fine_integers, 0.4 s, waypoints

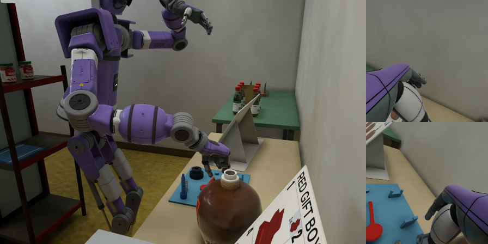R 485 -340 140, 10 11 -99, 91 40 13, 18, tips 15 24 125, 15 70 125, 6 44 74, -10 40 66. L 397 30 607, 15 -77 -63, -96 -27 11, 96, tips 15 12 123, 21 -106 124, 4 -106 125, -13 -107 122. Base. Camera 457 -1159 572, -10 95 -30, 100 10 -1
48503,-33994,14017,16895,26128,2233,1822,1521,2355,12455,1505,7001,12544,634,4354,7413,-975,4026,6605,39722,3034,60735,19485,-13936,8311,9600,1502,1199,12308,2111,-10565,12424,396,-10619,12530,-1255,-10690,12154,0,0,0

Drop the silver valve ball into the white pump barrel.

48190,-32195,9771,11346,27280,-1040,1836,1533,2338,12457,1482,7005,12544,629,4344,7410,-975,4004,6591,39736,3042,60725,19478,-13934,8308,9600,1500,1196,12309,2112,-10563,12425,395,-10616,12531,-1257,-10692,12153,-27,-8,0
